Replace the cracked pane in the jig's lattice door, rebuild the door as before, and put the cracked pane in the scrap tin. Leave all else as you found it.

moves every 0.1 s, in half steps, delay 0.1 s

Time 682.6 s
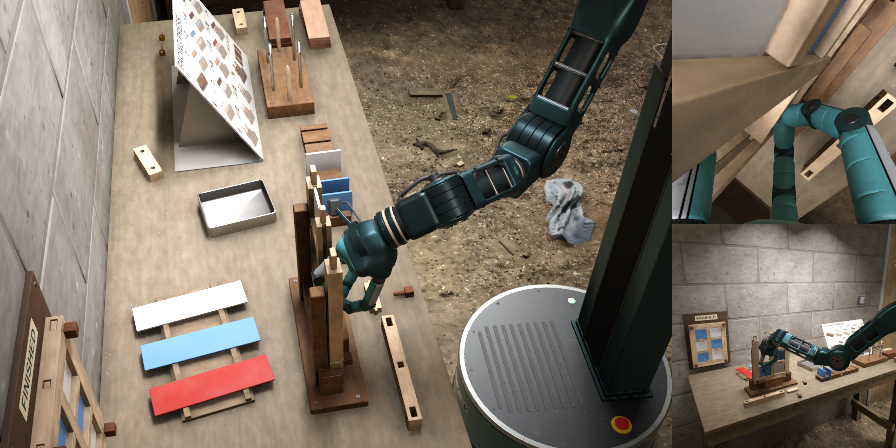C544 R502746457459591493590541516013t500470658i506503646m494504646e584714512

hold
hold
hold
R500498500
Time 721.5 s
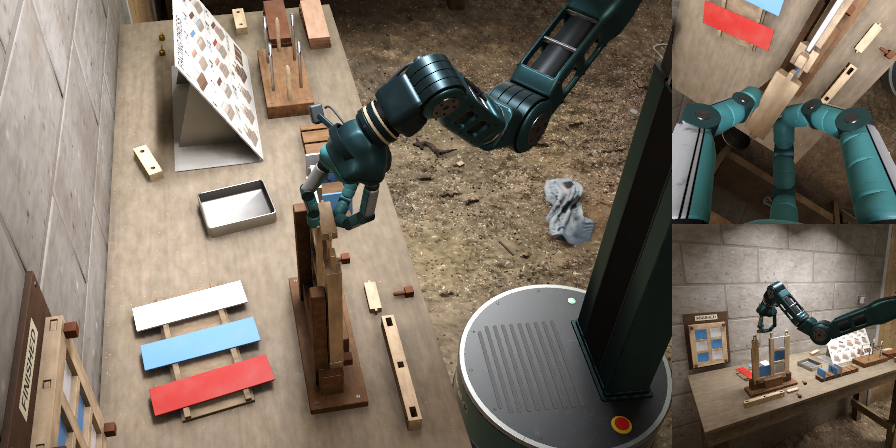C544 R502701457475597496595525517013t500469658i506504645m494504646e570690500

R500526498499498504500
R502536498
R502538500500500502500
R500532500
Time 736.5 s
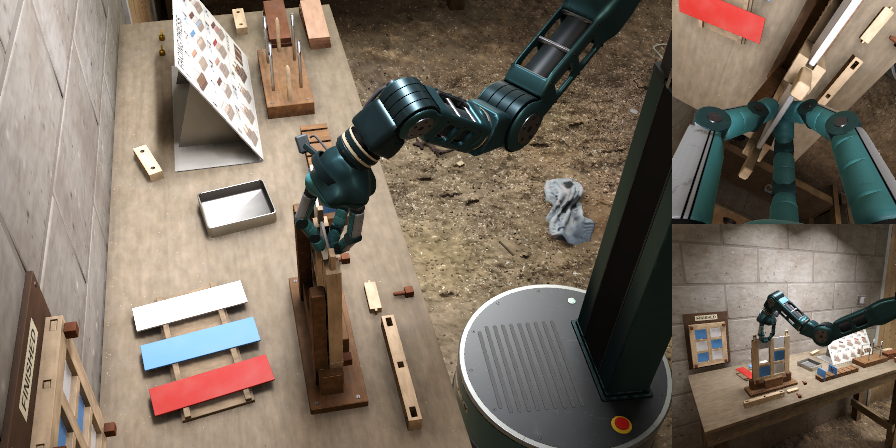C544 R499718457478597490596523514003t500485653i506504652m493504652e572700506

R502572500496500526500t500508497
R502562500497500520500
R502550500497500516500
R500534500498500512500
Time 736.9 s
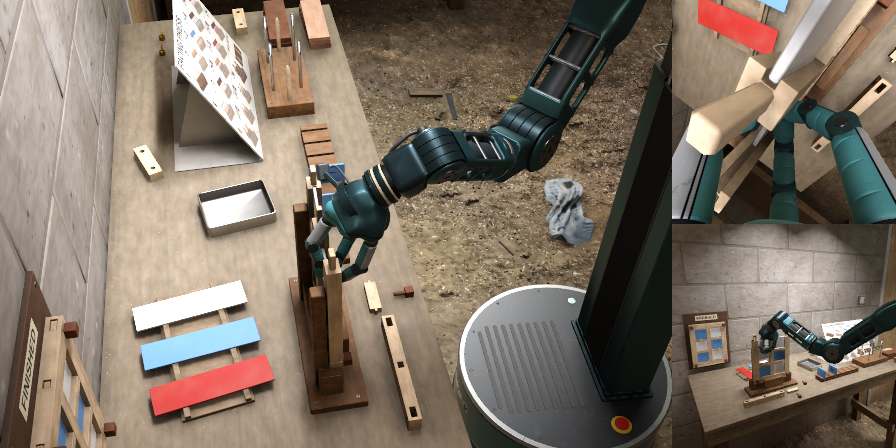C544 R500731457462592487591539514004t500484654i506504652m493504652e581711511

R500524502499500508500
hold
R498506500500500502500
hold
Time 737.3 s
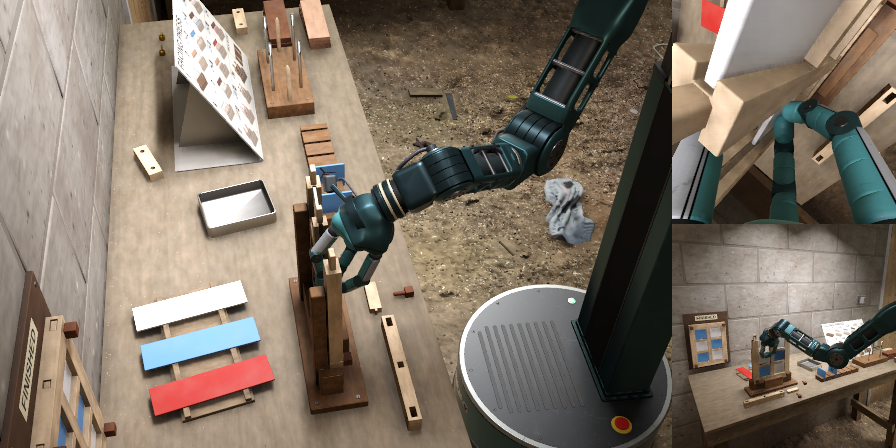C544 R500735457458590487589543513005t500483654i507504652m494504652e583713512

hold
hold
Rt500508496i495497497m504498498
Rt500503497i502501499m498501499
Rt500498498i509505500m491505501
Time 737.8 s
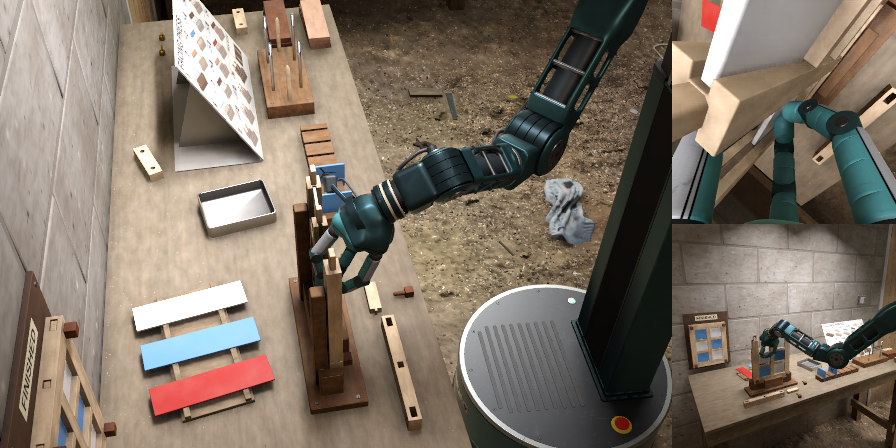C544 R500735457458590487589544513005t500483654i507504652m494504652e583713512

Rt500496499i512507501m488507502
R498500502t500496499i512507501m490506501
Rt500497500i506504501
Rt500499500i502501500m498501500
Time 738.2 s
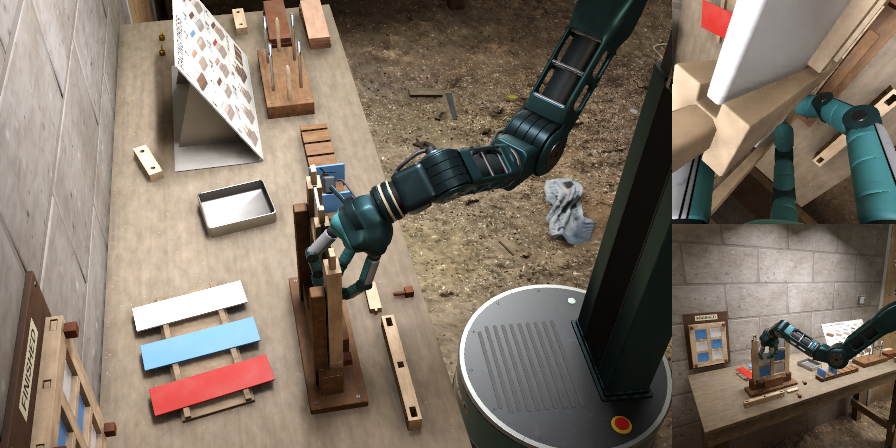C544 R499735457458590487589544513026t500479652i519511652m482510652e583713512

hold
R500492500
R500478500
R502464500
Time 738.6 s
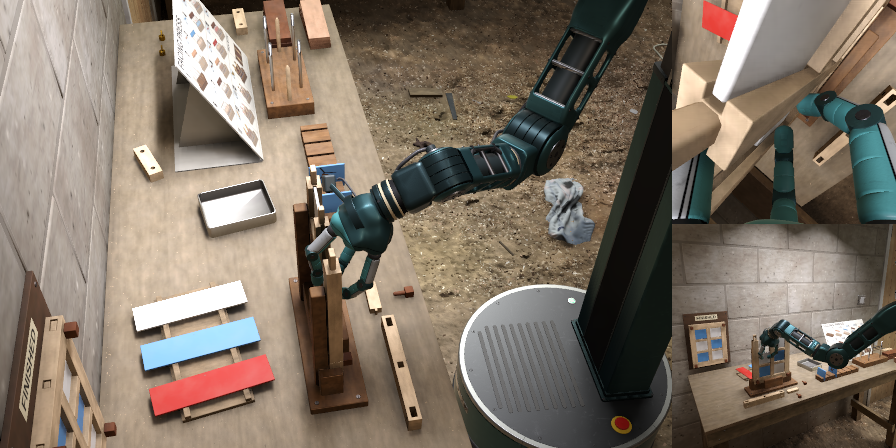C544 R499734457458590487589544513027t500478653i519511652m481511653e583713512

R508458501
R518460503
R532464503504500501500
R543484509508498501500
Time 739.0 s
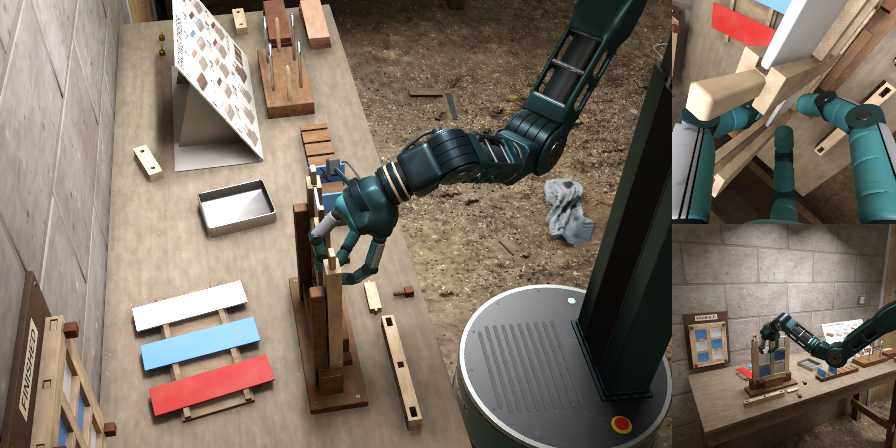C544 R502726458458590487589544513027t500478653i519511652m481511653e582712511

R548514514514494500500
R547548524514494498500
R543572535511496498500
R537586549507500497500
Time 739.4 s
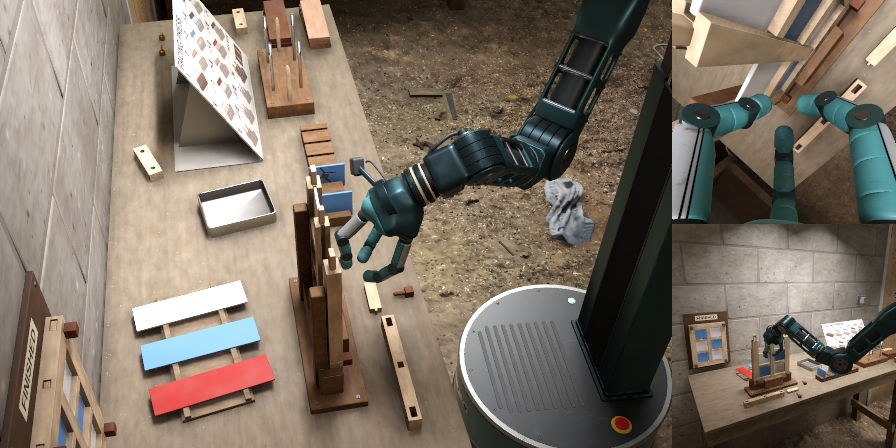C544 R512731461458590493588543520027t500478653i519511652m481511653e588716513

R529588556503502496500
R522584562499504496500
R517584568497506495500
R515582569495506495500
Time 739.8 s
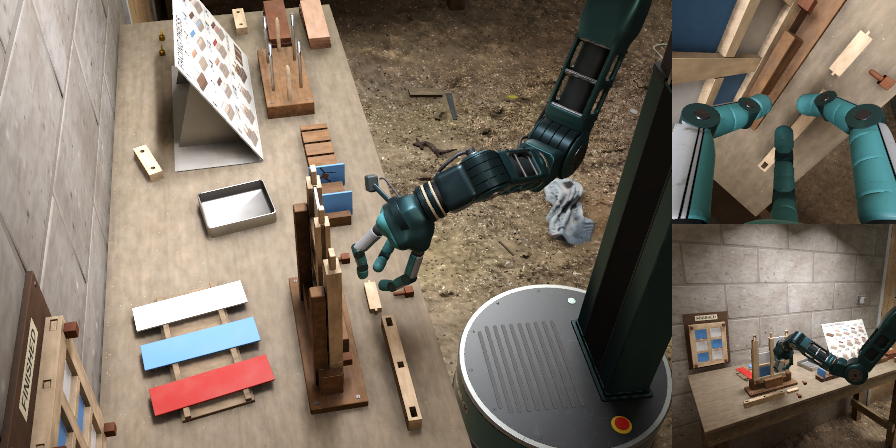C544 R517749473460591495590540519027t500478653i519511652m481511653e597725524

R517582570495506493500
R518576562
R518570550501502496500
R516556537
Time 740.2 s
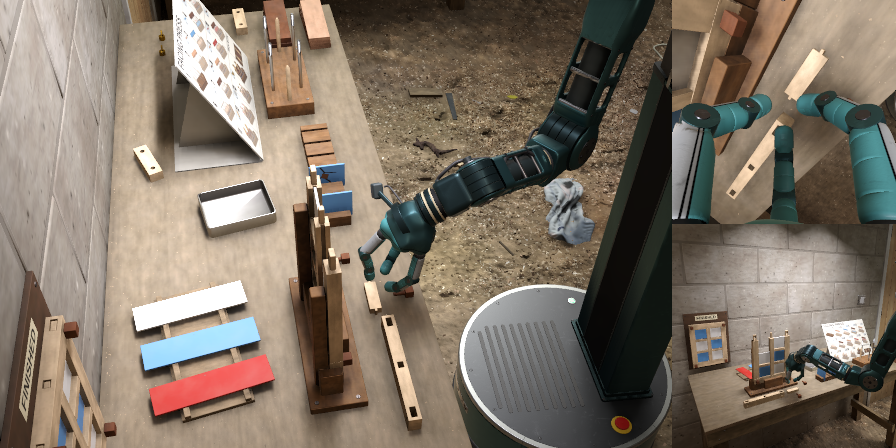C544 R522767488464593494592537515027t500478653i519511652m481511653e606732539

R512540524
R506522513
R503510507
hold
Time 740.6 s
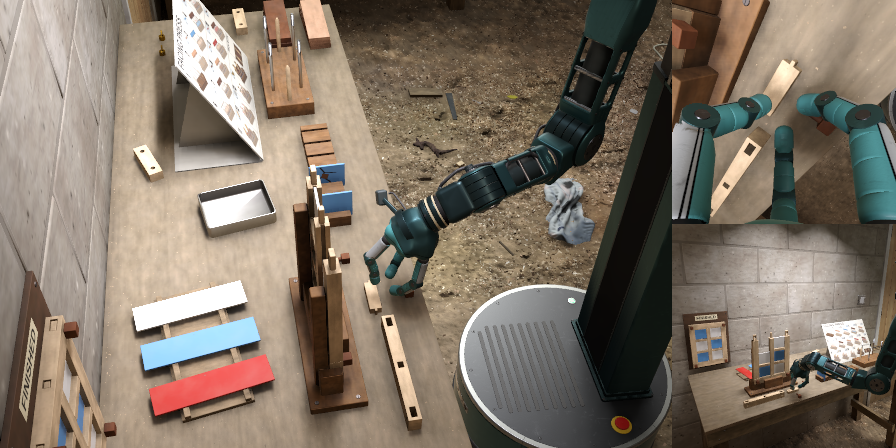C544 R523773491464593494592537515027t500478653i519511652m481511653e609733541

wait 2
Rt500498499i498499500m503498499
Ri496498498m504498498
Rt500498499i496498498m504498498
Rt500497500i496498498m504498498
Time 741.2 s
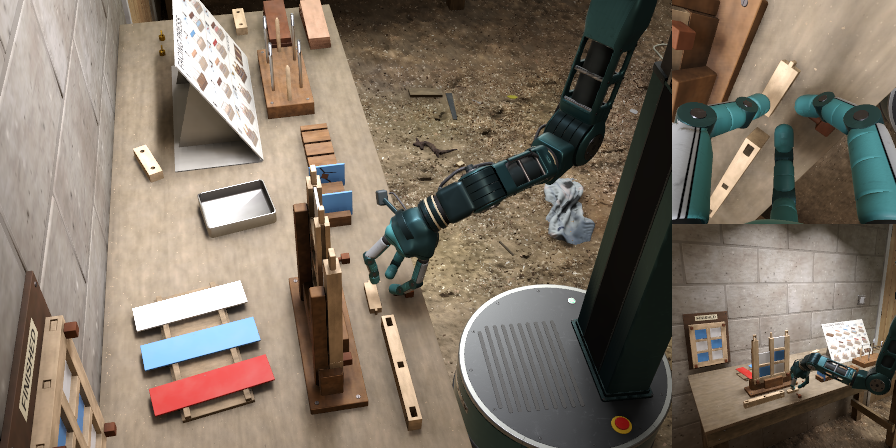C544 R523773492464593494592537515024t500477652i517510651m484509651e609733542

Rt500496500i496498498m504498498
Rt500496500i496498498m504498498
Rt500496500i496498498m504498498
Rt500495501i496498498m504498498
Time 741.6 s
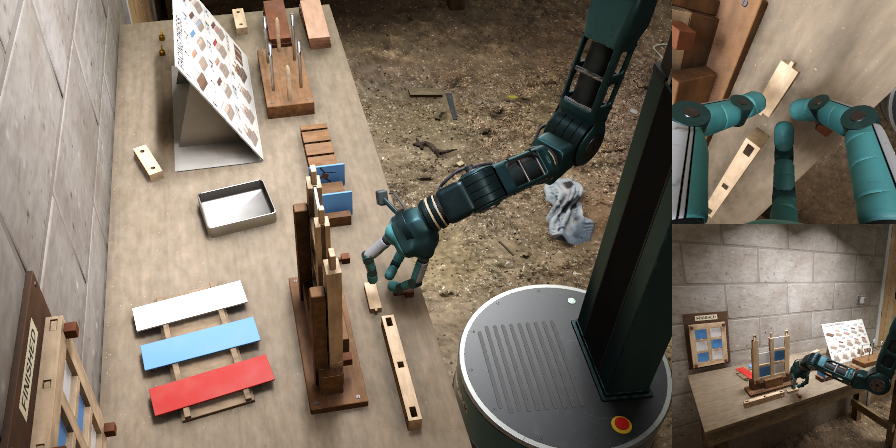C544 R523773492464593494592537515020t500472652i512507649m489506649e609733542

Rt500495501i496498498m504498498
Rt500495501i496498498m504498498
Rt500496500i496498498m504498498
Rt500496500i496498498m504498498
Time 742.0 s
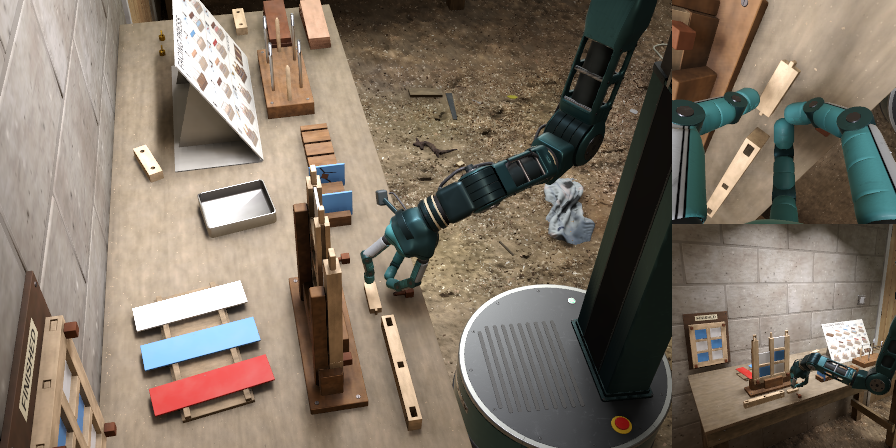C544 R523773492464593494592537515018t500466653i508505647m493504647e609733542

R498502500t500492500i493496495m507496495
R494512497500502498500i493496495m507496495
R488524496i493496495m507496495
R488538496
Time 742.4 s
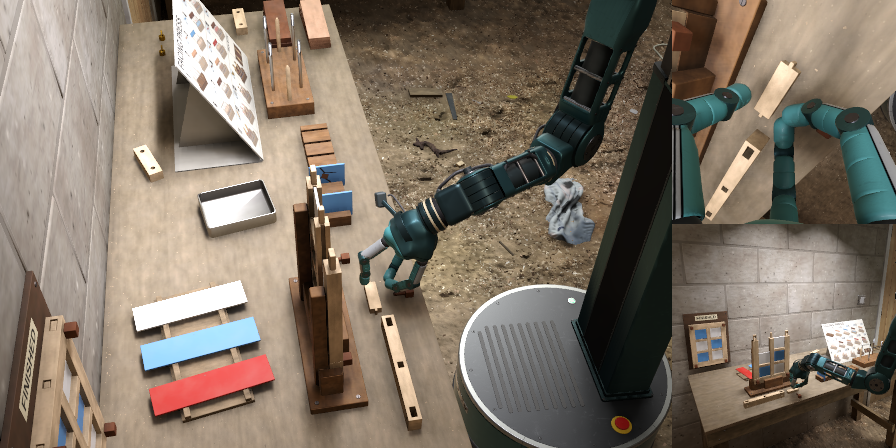C544 R523775491465593495592536514020t500459653i506504646m494503646e609733541

R492546497500502500500
R494540499
R494526499
R496512499
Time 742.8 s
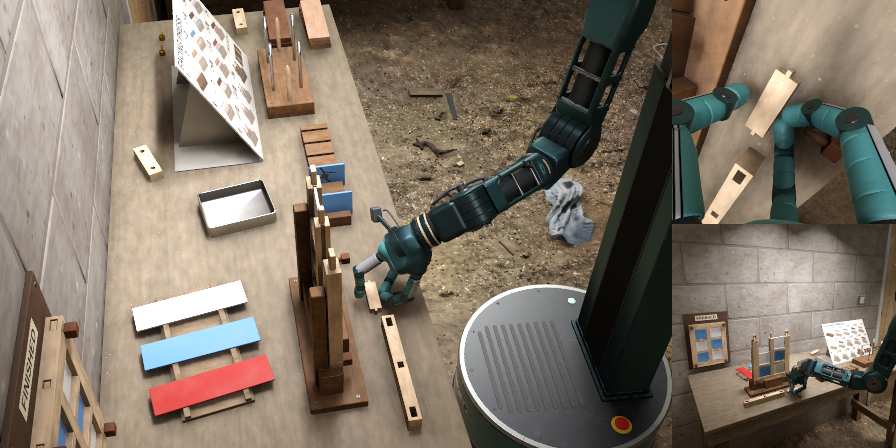C544 R521783491465593495592536513021t500458653i506504646m494503646e607732540

hold
R500502500
hold
Rt500509500
Rt500504502
Rt500504502
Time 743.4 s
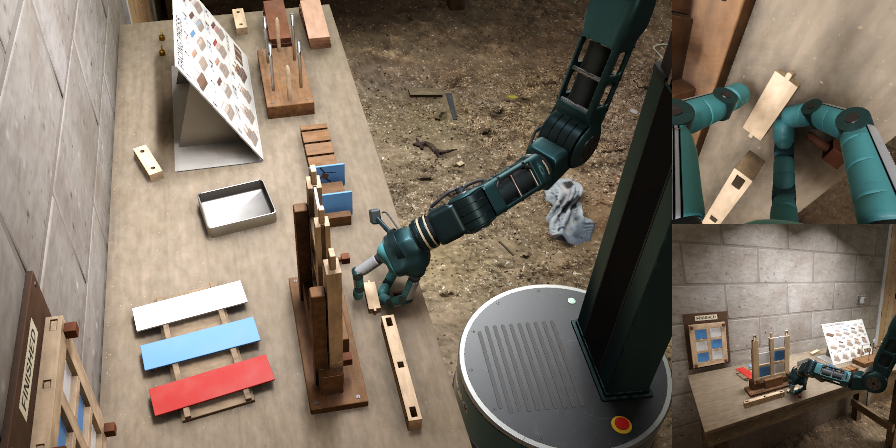C544 R520783491464593495592536513019t500460653i506504645m494503645e607732540

Rt500504502
Rt500504502
Rt500504502
Rt500505501
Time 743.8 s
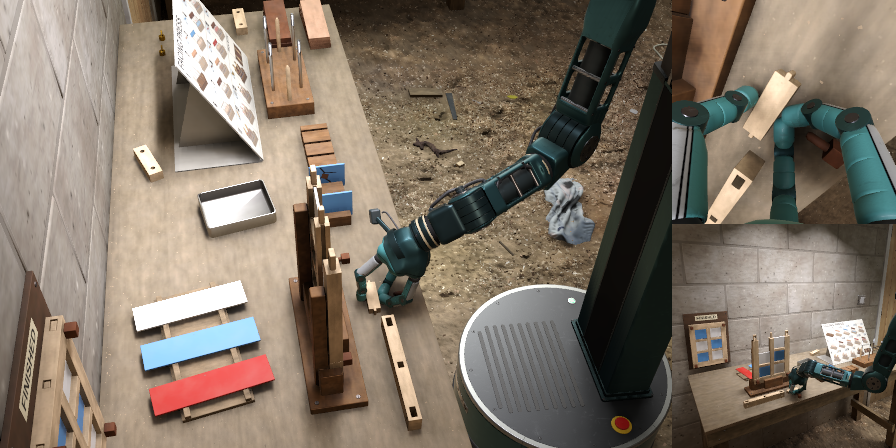C544 R520783491464593495592536513015t500466656i506504645m494503645e607732540

Rt500505501
Rt500505501
Rt500506500
Rt500508499
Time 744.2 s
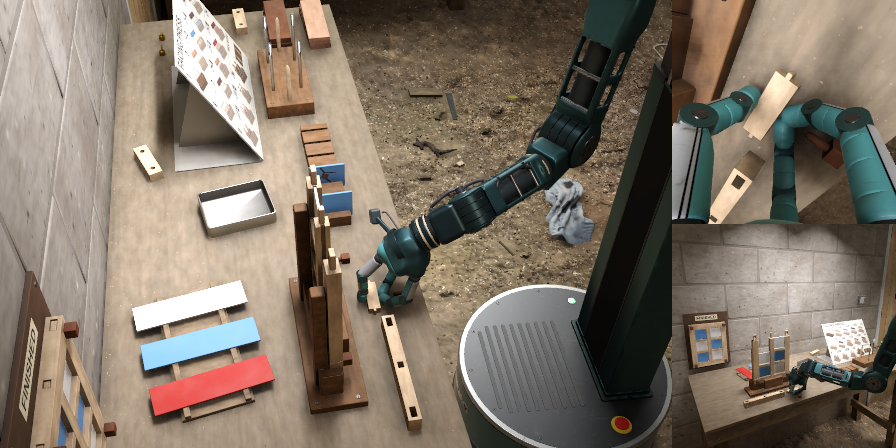C544 R520783491464593495592536513014t500468658i506504645m494503645e607732540

hold
hold
R500486500
R498466498
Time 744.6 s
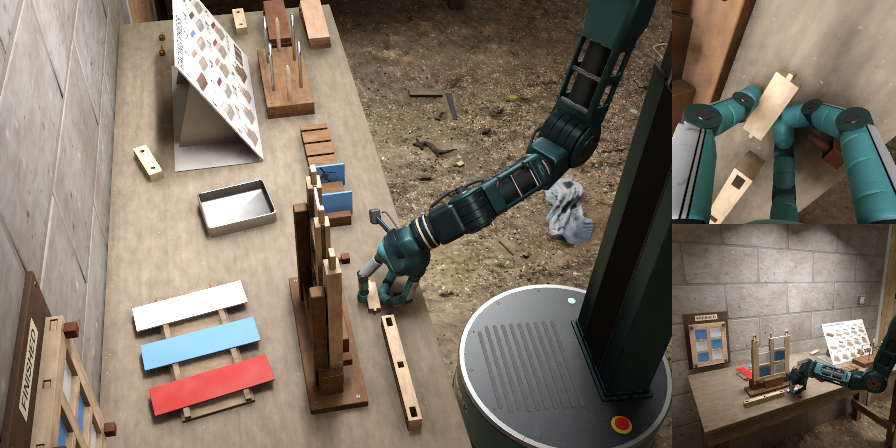C544 R520783491465593495592536513013t500469658i506504645m494503645e607732540

R497438493500498498500t500507499
R494420485
R491406468
R490402452502498498500
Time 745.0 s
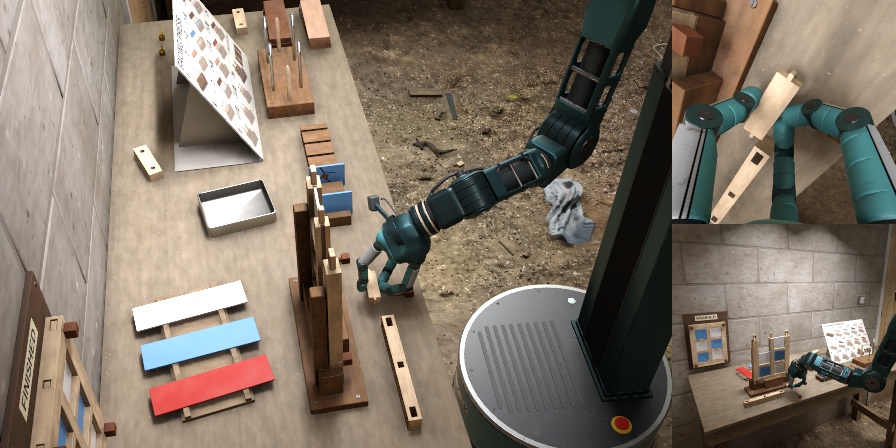C544 R520770489465594495593535514013t500469659i506504646m494503646e604731537

R489396443
R491396444502498498500
R494394450
R496392453
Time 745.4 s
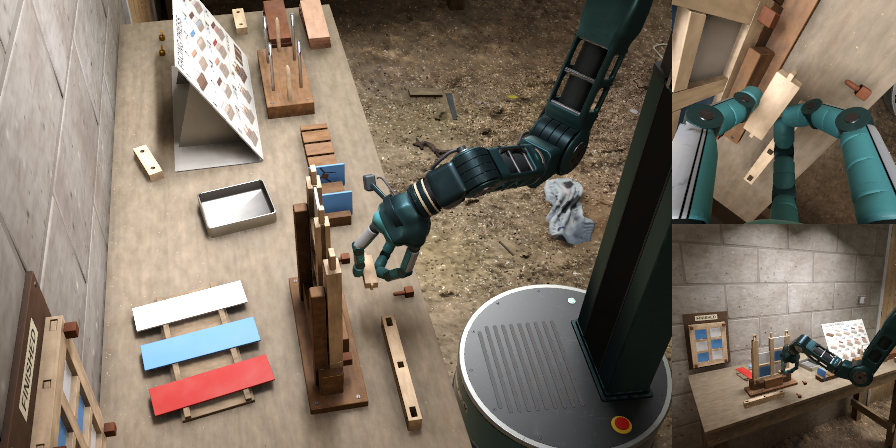C544 R518751479466594496593534516013t500469659i506504646m494503646e597727528

R495392457500500498500
R493390458
R488390460502498498500
R486392461502498498500
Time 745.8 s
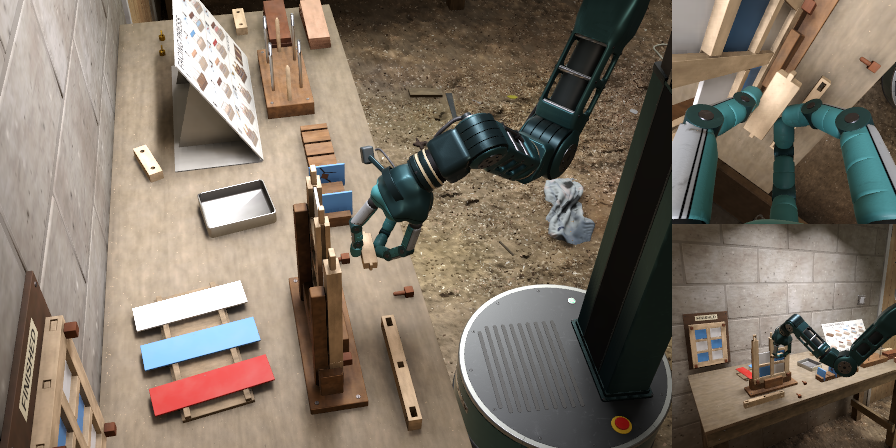C544 R517728469467594496593533516013t500469659i506504646m494503646e588718515

R478396462501500496500
R467404464499500494500
R450426469499500494500
R441454474499500492500
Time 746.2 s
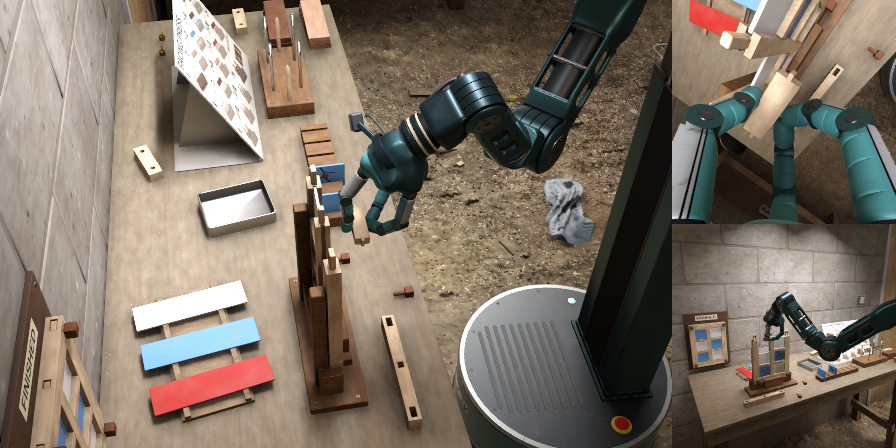C544 R511705460470595496594530517013t500469659i506504646m494503646e575698501

R448482483499500492500
R461498490499500494500
R480504497
R494500499
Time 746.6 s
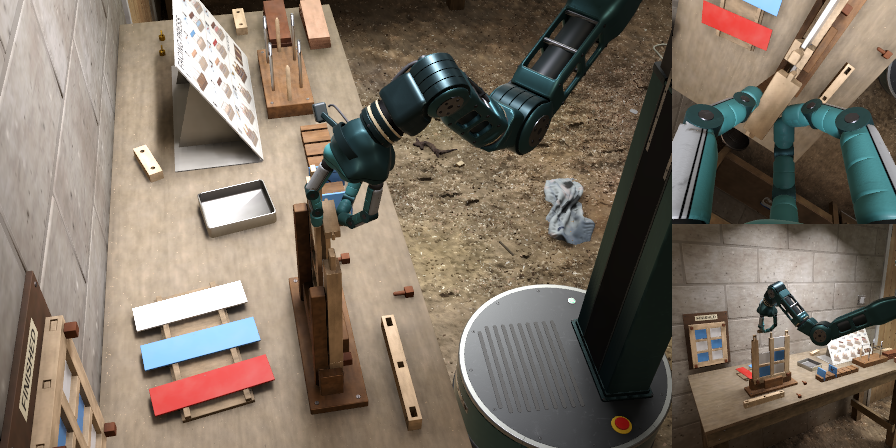C544 R501702457475597497595525517013t500469659i506504646m494503646e569690500

hold
hold
hold
R500502500
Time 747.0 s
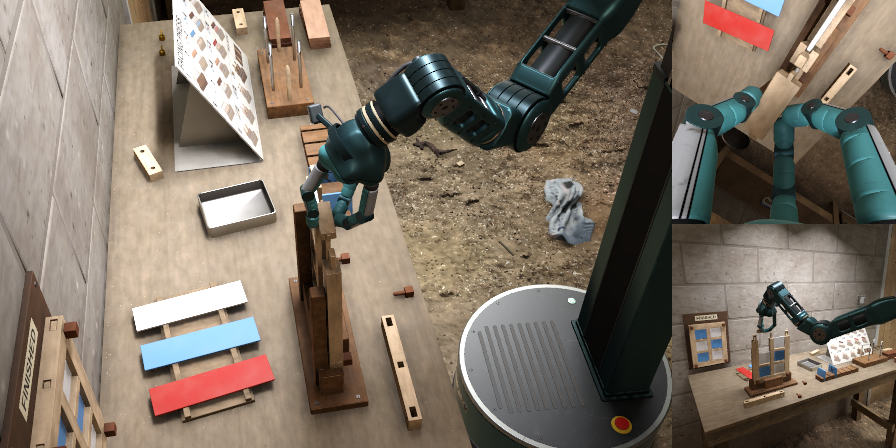C544 R501701457475597496595525517013t500469659i506504646m494503646e569690500

R500508500497496506500
R502516500496494510500
R502530500
R502540500
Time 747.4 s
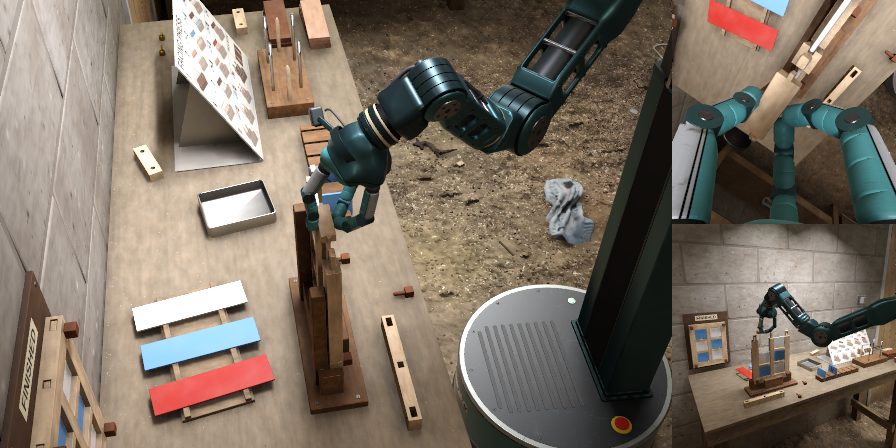C544 R501703457472596494594529519013t500469659i506504646m494503646e571693501

R500540500
R500530500500500502500
R500522500
R500516500
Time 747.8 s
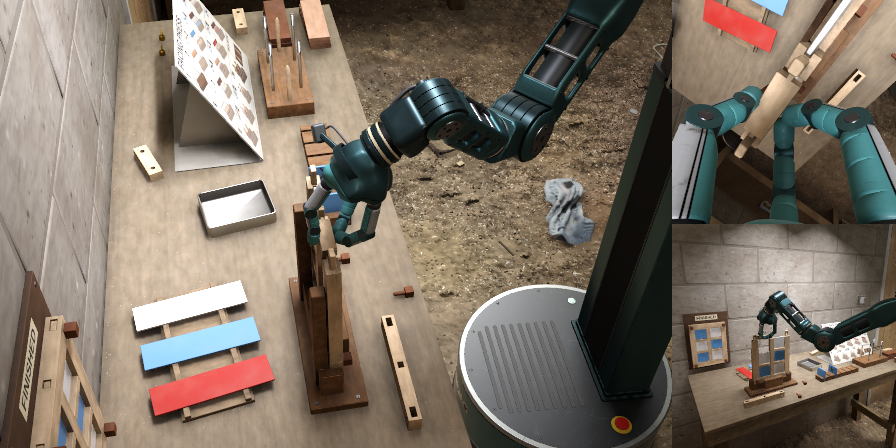C544 R501711457471595494593530519013t500469659i506504646m494503646e573698503

R500510500
hold
hold
hold
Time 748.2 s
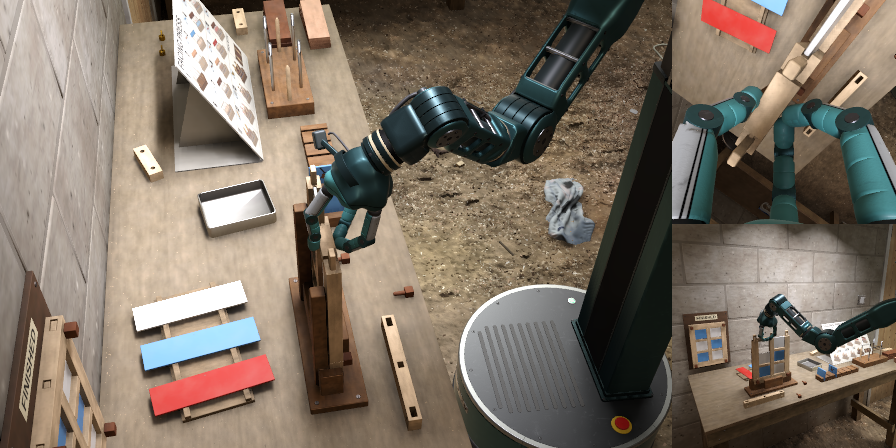C544 R501713457470595494593530519013t500469659i506504646m494503646e574699504

R502514500501500504500
R502532500505502507500
R502552500505502507500
R500562498
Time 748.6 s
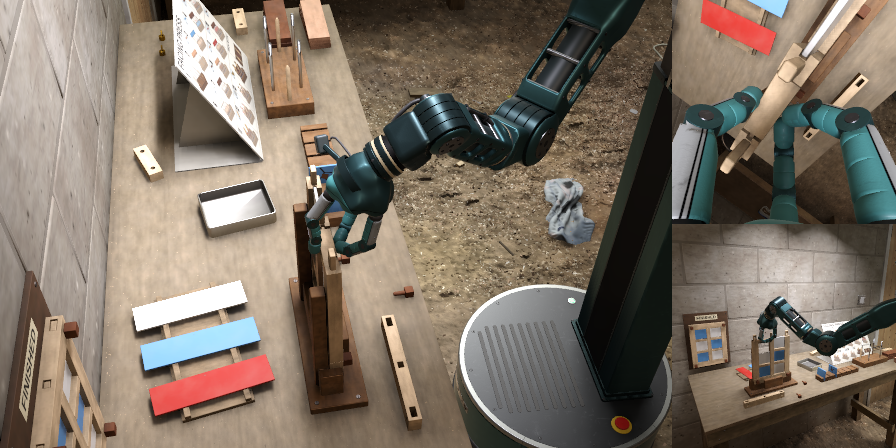C544 R501716457468595495593532519013t500469659i506504646m494503646e575701504

R500556500
R500542500
R500530502500502502500
R500522502
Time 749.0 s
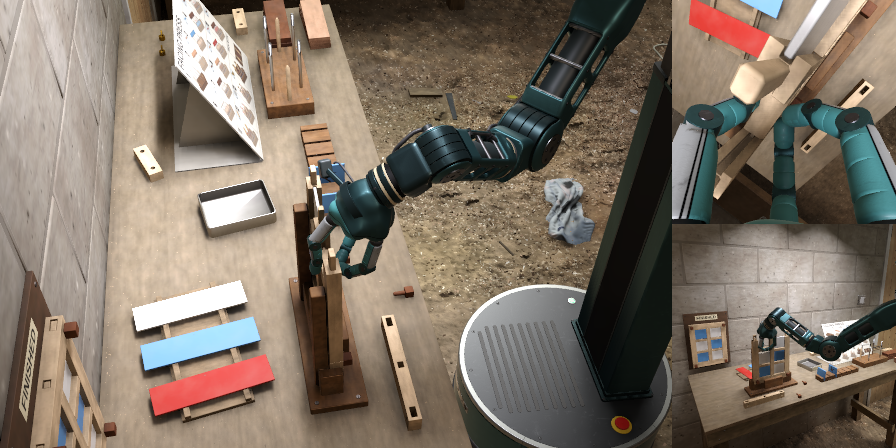C544 R502727457466594496592534519013t500469659i506504645m494503646e578706506

R500510500500500500500
hold
hold
R500502500
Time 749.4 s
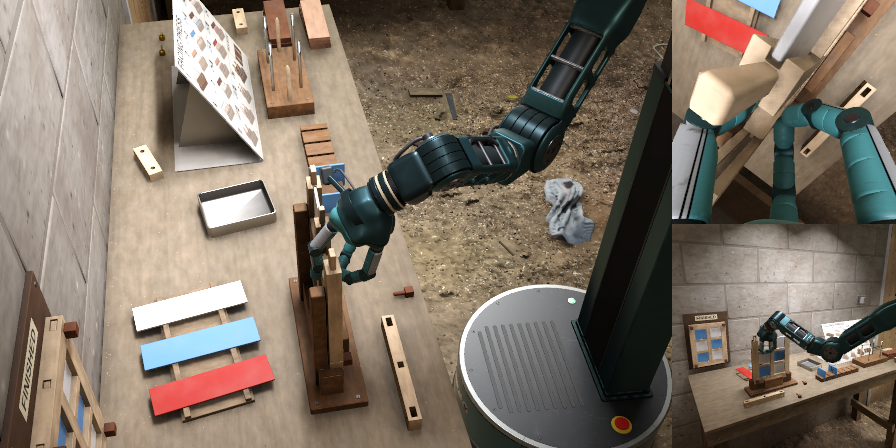C544 R502730457466594497592534519013t500469659i506504646m494503646e579707507

hold
Rt500495499
Rt500496499
Rt500496498
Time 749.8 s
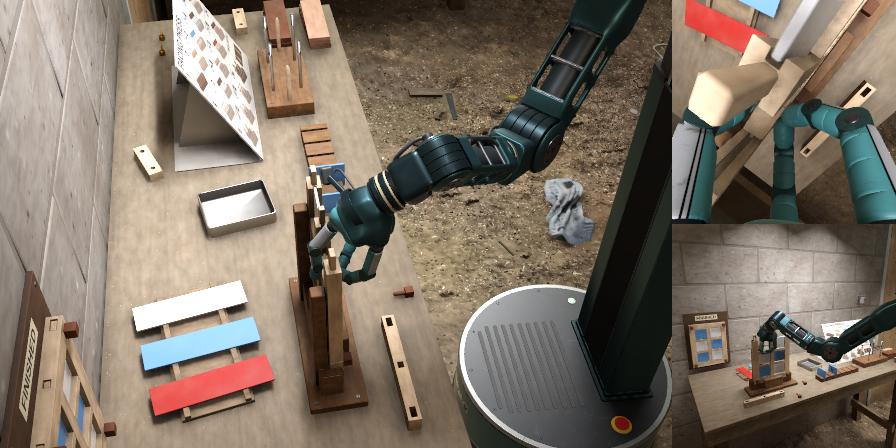C544 R502730457466594497592534519015t500467658i506504645m494503646e579707507

Rt500496498
Rt500496498
Rt500496498
Rt500496498
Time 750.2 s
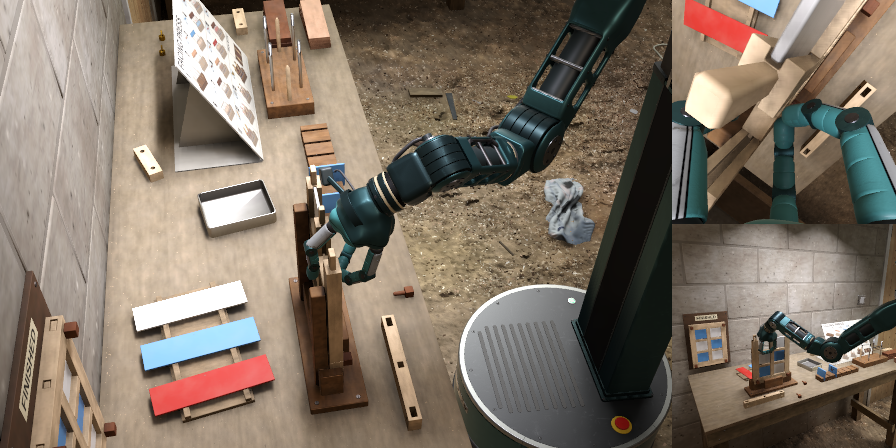C544 R502730457466594497592534519018t500462655i506504645m494503646e579707507

Rt500496498
Rt500496498
Rt500498499
Rt500499499
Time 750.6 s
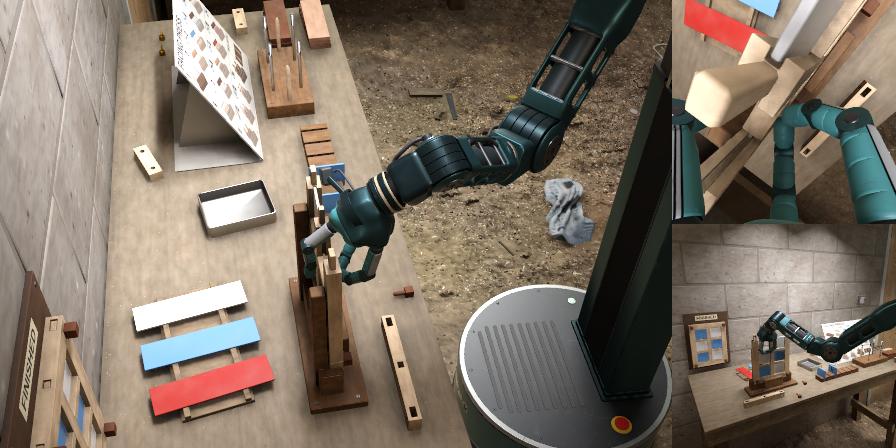C544 R502730457466594497592534519021t500457653i506504645m494503646e579707507

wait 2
R504486501t500506500i512507507m487507507
R508470501t500512500i513507507
R512458502t500512500i511506506
R519456505t500512500
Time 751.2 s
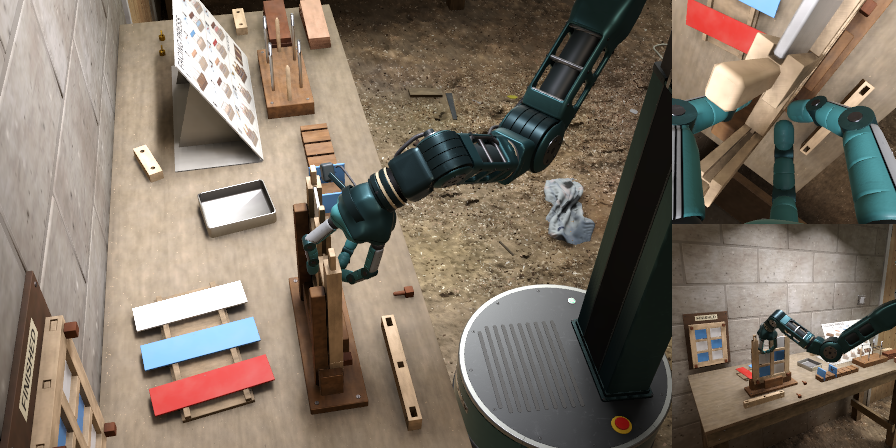C544 R502727457466594497592534519029t500463653i514508651m486508651e579706507

R533460508500504500500t500506500i501500500m499500500
R545468511500508500500t500503499i495497498m505497498
R547482522498520500500t500502500i501500500m499500500
R538496537496532499500i499500500m501500500
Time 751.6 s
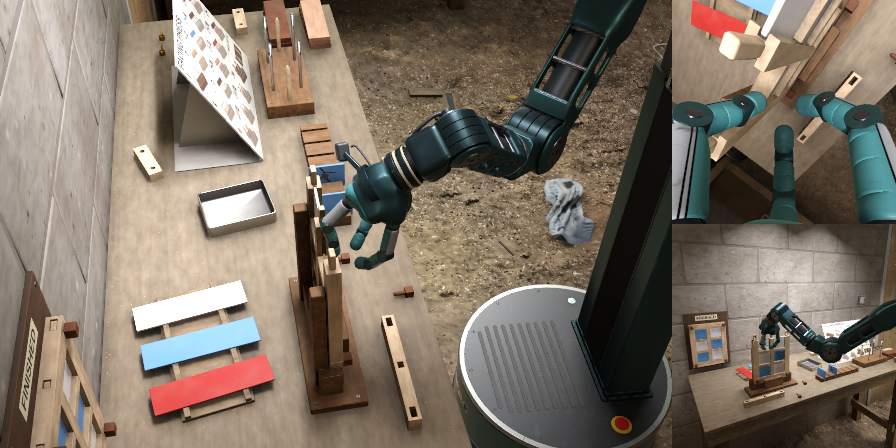C544 R509719459466594497592534516027t500474652i517510652m483510652e581707505

R527516557496542497500t500506498i495497497m505497497
R516532576495548495500t500502500i502501501m498501501
R503544590495552493500t500501500i499500500m500500501
R494550596493552493500t500505499i495497498m505497498
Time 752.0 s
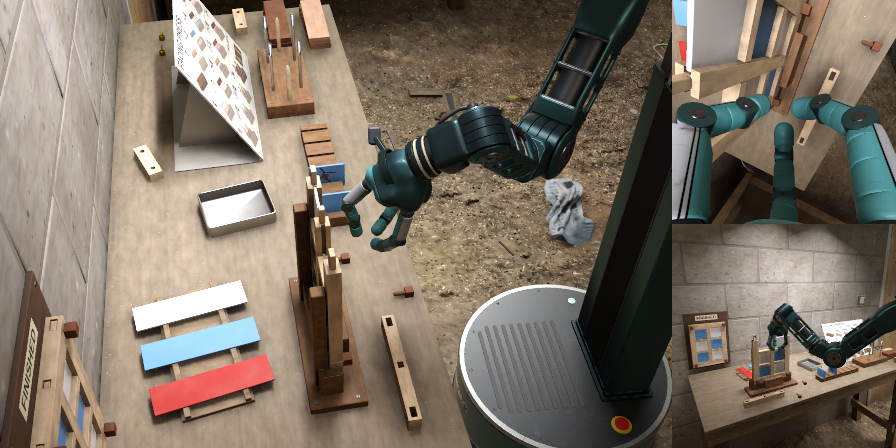C544 R515721470467594503594533489020t500478651i514508651m486508650e585711508

R486552597493552493500t500499500i501501500m499501500
R482554596495552493500t500500501i504502502m496502501
R476552595495550493500
R472550593493550493500i503502501
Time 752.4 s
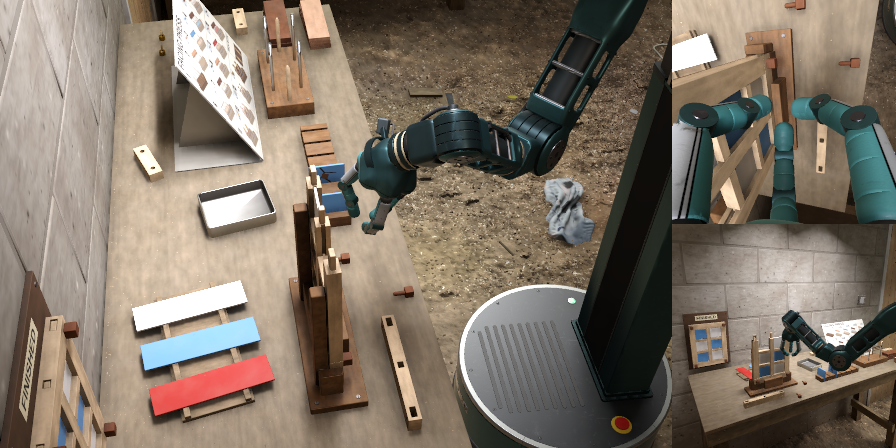C544 R513732490474596509584527453022t500478652i515509651m485509651e583715516

R470550594493550491500
R470550594493550491500
R470550594493550491500
R472552595495548491500
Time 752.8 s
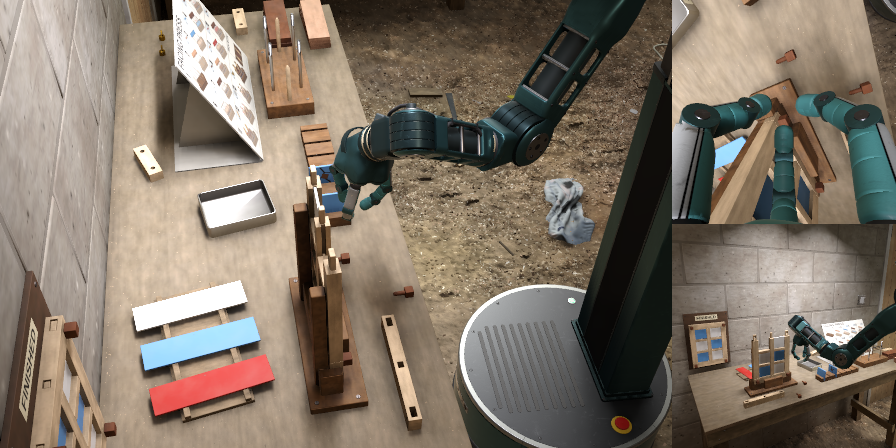C544 R507743510484598512563519425026t500478653i518511652m482510652e578716524

R474552597495548493500
R474550595495546493500
R477546587495538495500
R481540576497532495500
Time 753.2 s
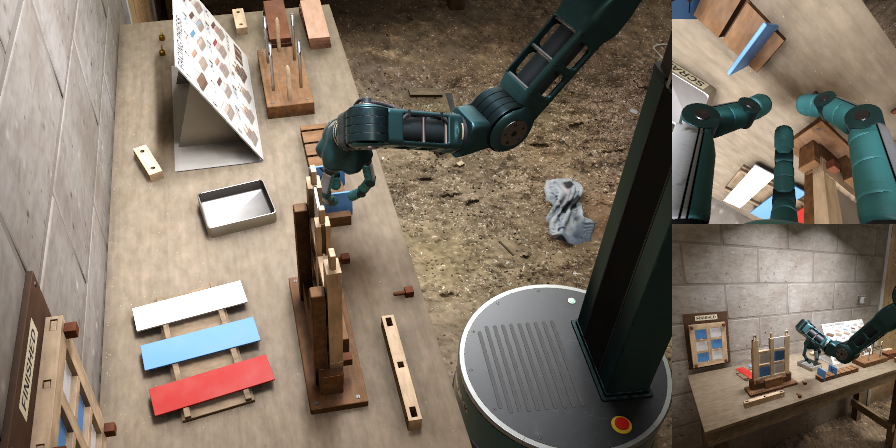C544 R501755532495599511531512406026t500479653i518511652m482510652e569713534

R487530553496522497500
R492518533498514500500
R497508516
hold
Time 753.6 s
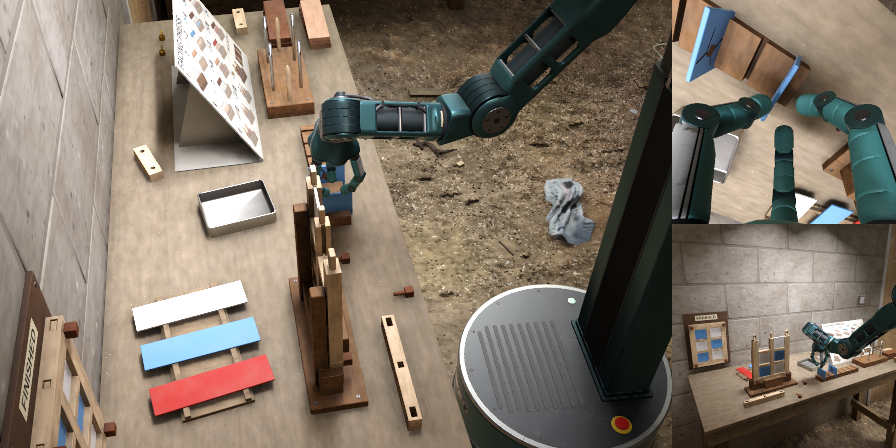C544 R499761542498600509518509402026t500478653i518511652m482510652e566712537

hold
R500512498t500503500i498499500m502499500
R498526498t500505500i496498500m504498500
R500536500t500505500i496498500
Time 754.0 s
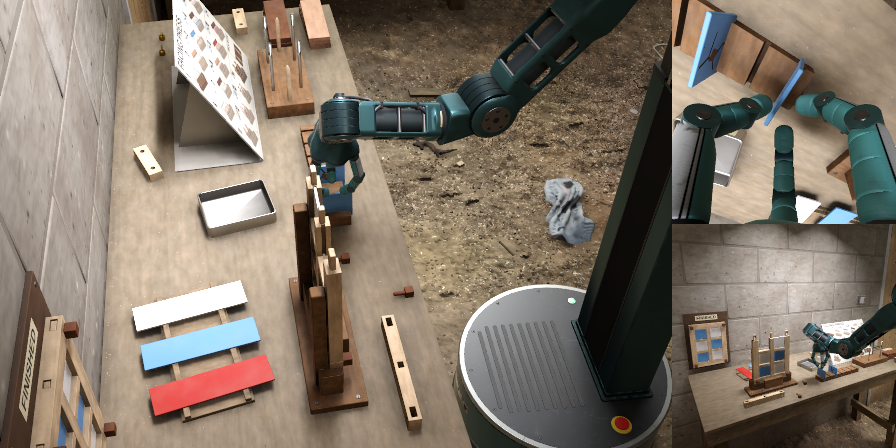C544 R499762543498600510517510402024t500480653i518510652m483510652e566712538

R500536500t500505500i496497500m504498500
R500532500t500505500i496497500m504498500
R500524500t500505500i496497500m504498500
R500514500500500500500t500505500i495497500m504498500
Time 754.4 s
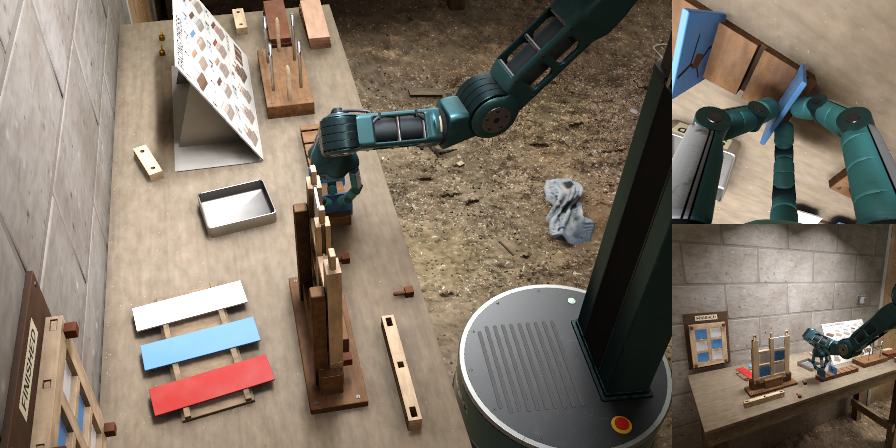C544 R499769543498600510517510402012t500487653i513507653m487507652e566712538

Rt500500499i495497500m504497500
Rt500500499i495497500m505497500
Ri494497499m505497499
Ri495497499m506497499
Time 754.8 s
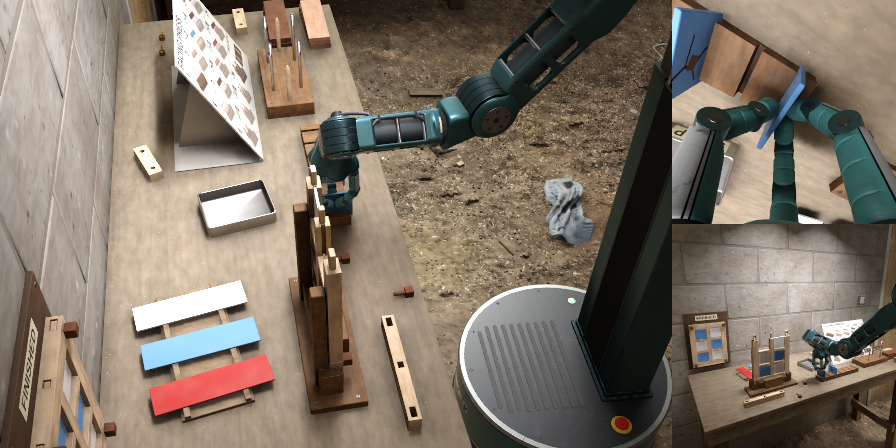C544 R499771543498600510517510402006t500486653i509505654m491505653e566712538

Rt500504498i495497497m504498498
Rt500508496i492495494m507496495
hold
Rt500508497m507496496
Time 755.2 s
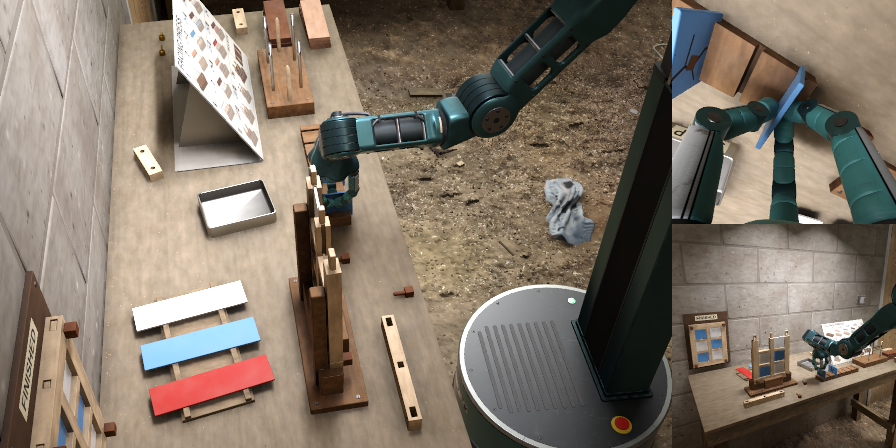C544 R499771543498600510517510402003t500486653i507504652m493504652e566712538

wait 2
R500482500
R500464500
R500442498500494502500
R501430494500484502500
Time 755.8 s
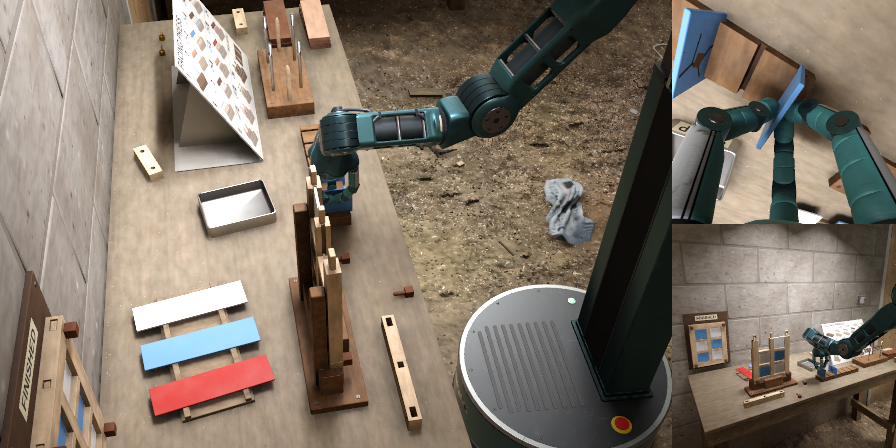C544 R499766543498600510517510402003t500486653i507504652m493504652e567713538

R502422478499470504500
R505420458501458504500
R510420437502452502500
R515422419500452500500
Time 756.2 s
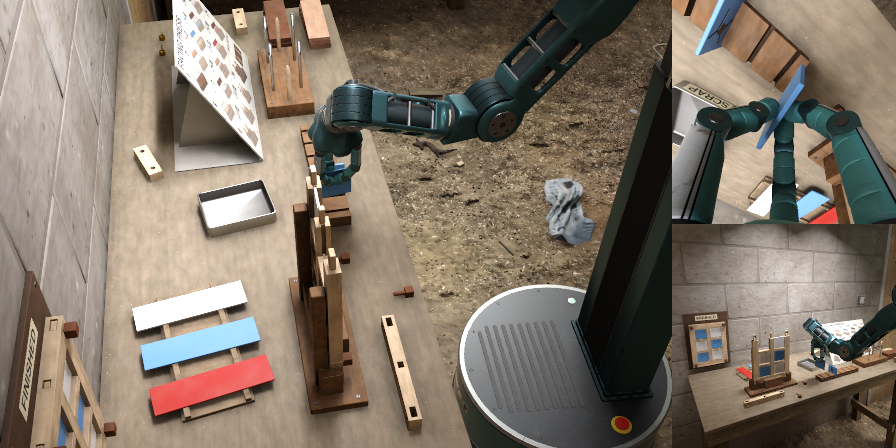C544 R499751538494599509535510407003t500486653i507504652m493504652e569714536

R519426412498458498500
R519430408499462496500
R521430408499466496500
R523432409499468496500
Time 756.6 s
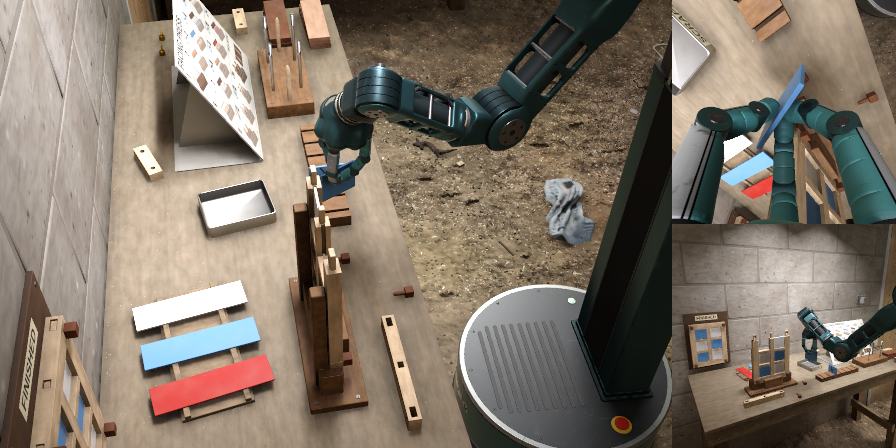C544 R503734518492600506565510425003t500486653i507504652m493504652e570711526

R523432409499468496500
R521430408497468495500
R519430408497468495500
R517430408496468497500
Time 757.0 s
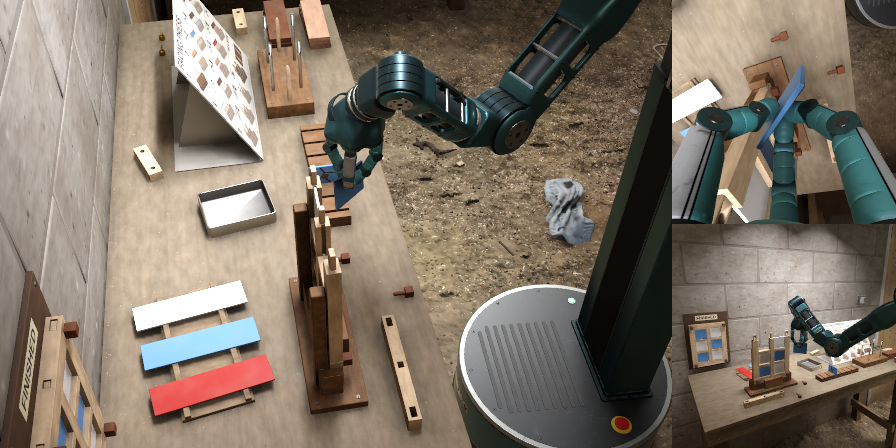C544 R508721501494600504579507439003t500486653i507504652m493504652e569705517

R515428407496466497500
R511430409496466497500
R503430407498462498500
R495432408498456500500
